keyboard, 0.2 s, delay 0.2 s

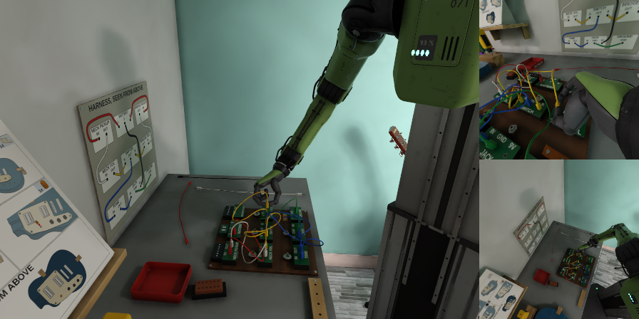R 83 554 906, 0 78 -63, -100 -4 -5, 0, tips 18 36 106, 20 54 108, 7 45 62, -10 44 55. Base. Camera 1412, -1 38 92, 100 2 0

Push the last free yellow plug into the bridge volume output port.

-
